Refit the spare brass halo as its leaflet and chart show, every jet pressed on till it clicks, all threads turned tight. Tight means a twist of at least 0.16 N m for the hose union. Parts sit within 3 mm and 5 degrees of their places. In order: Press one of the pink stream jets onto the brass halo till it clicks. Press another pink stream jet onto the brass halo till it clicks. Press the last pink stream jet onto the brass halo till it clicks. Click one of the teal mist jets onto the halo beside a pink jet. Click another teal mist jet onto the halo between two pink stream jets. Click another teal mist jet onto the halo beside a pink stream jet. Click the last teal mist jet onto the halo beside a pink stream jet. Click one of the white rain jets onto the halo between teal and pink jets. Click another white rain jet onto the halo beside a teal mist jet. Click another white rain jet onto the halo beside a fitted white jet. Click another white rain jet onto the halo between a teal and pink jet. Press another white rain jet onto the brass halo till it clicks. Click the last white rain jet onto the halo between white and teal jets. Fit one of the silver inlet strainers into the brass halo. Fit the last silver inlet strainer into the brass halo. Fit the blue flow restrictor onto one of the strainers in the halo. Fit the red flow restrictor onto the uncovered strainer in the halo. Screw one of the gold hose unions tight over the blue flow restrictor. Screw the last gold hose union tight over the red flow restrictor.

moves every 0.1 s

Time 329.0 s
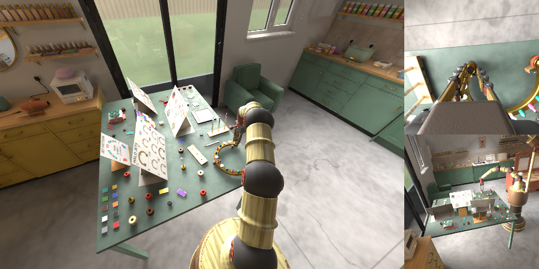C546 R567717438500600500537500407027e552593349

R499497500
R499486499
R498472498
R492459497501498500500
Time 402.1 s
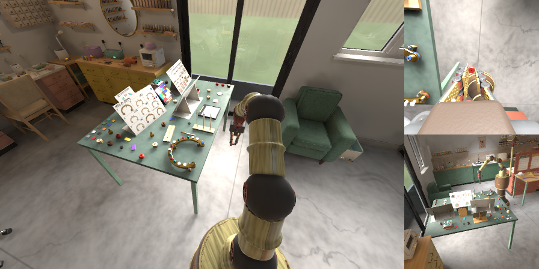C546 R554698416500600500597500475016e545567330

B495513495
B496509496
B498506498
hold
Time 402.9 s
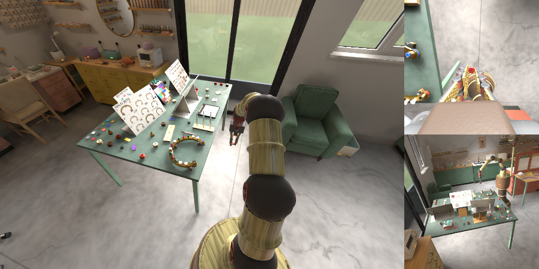C546 R553698416499600500597500475016e543567330

B512525484
B514530480
B517535477
B520540474
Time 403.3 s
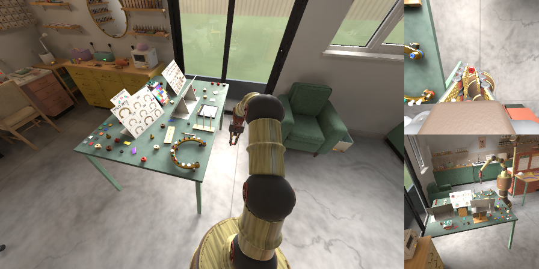C546 R553698416500600500597500475016e544567330

B523545471
B525549467
B527553465
B529557463
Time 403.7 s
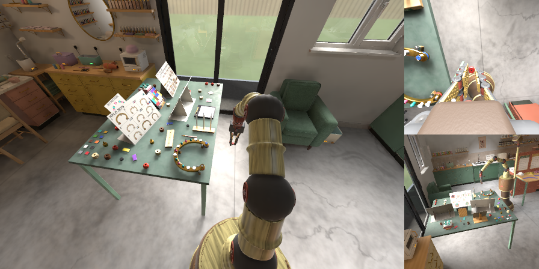C546 R553698416500600500597500475016e544567330

B530560461
B532562459
B533564457
B534566456
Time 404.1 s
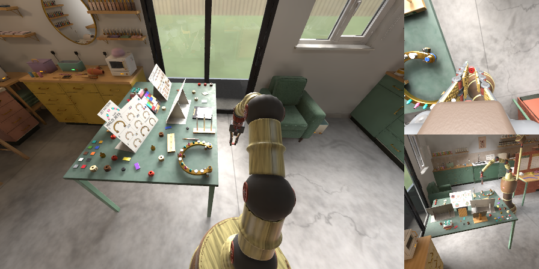C546 R554697416500600500597500475016e544567330

B534567456
B535567456
B535567455
B535567455
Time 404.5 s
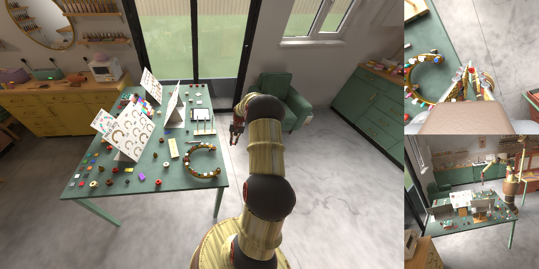C546 R554697416500600500597500475016e545567330

B534567456
B533565458
B532563459
B531560460
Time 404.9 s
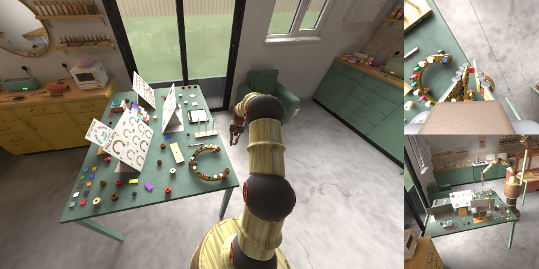C546 R554697416500600500597500475016e545567330

B529557462
B528554464
B526550467
B523546469
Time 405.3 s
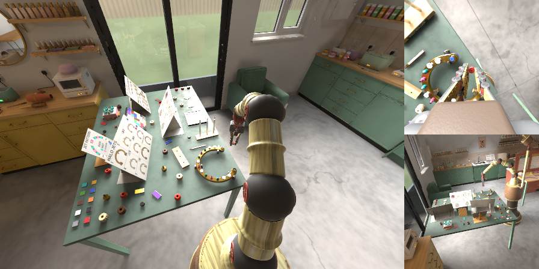C546 R554697416500600500597500475016e545567330

B520542473
B518537476
B516531479
B513526483
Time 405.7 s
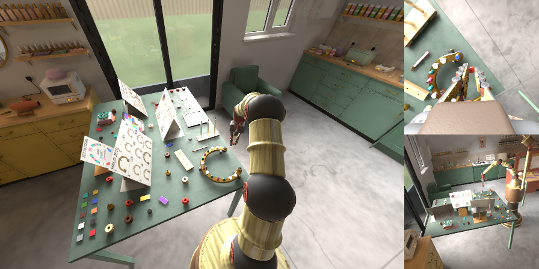C546 R554697416500600500597500475016e544567330

B510521487
B507515490
B504509494
hold
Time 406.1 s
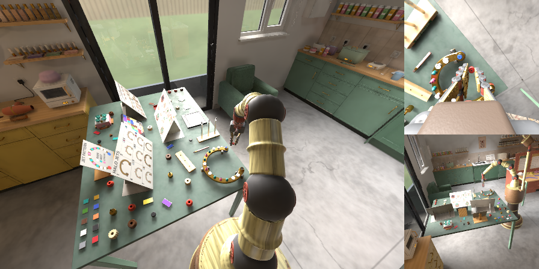C546 R555697415500600500597500475016e546567330

hold
hold
hold
hold
